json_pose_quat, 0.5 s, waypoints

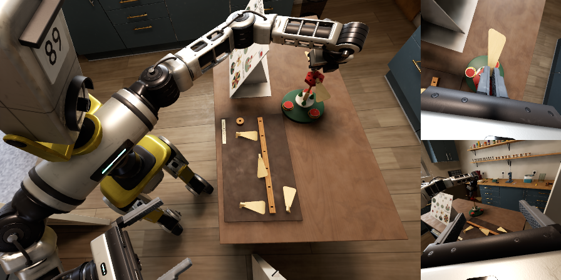R 332 -23 412, 32 94 -7, 94 -31 14, 110. L 333 663 215, -30 35 -89, 75 66 0, 7. Base. Camera 440 45 793, -37 27 -89, 78 61 -14
{"right": {"position": [0.332, -0.023, 0.412], "rotation": [0.355, -0.562, -0.468, -0.582], "gripper": 0.110}, "left": {"position": [0.333, 0.663, 0.215], "rotation": [0.217, -0.400, -0.885, -0.099], "gripper": 0.007}, "base": [0.000, 0.000, 0.000]}

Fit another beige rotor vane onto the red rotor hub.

{"left": {"position": [0.333, 0.663, 0.208], "gripper": 0.000}}
